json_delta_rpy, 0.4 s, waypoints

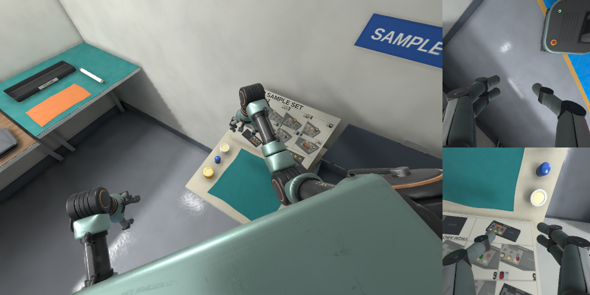R 554 -294 169, 12 -4 -99, 65 76 5, 69, tips 0 -44 146, 12 42 147, -12 43 147. L 382 248 126, 15 0 -99, -99 0 -15, 53, tips 0 36 146, 12 -35 146, -12 -35 146. Base. Head -20 57. Camera 119 -24 808, 51 -19 -84, -34 -94 0

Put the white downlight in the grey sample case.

{"right": {"position": {"x": 17.5, "y": 70.5, "z": -64.0}, "rotation": {"roll": 1.8, "pitch": 6.1, "yaw": 28.7}, "grip": 0.56, "thumb": {"thumb_x": 0.0, "thumb_y": 0.1, "thumb_z": 0.0}, "index": {"index_x": 0.0, "index_y": 0.4, "index_z": 0.0}, "middle": {"middle_x": 0.0, "middle_y": 0.4, "middle_z": 0.0}}, "left": {"position": {"x": 0.0, "y": 0.2, "z": -0.1}, "rotation": {"roll": 0.0, "pitch": -0.1, "yaw": 0.0}, "grip": 0.43, "thumb": {"thumb_x": 0.0, "thumb_y": 0.3, "thumb_z": 0.0}, "index": {"index_x": 0.0, "index_y": -0.4, "index_z": 0.0}, "middle": {"middle_x": 0.0, "middle_y": -0.4, "middle_z": 0.0}}}
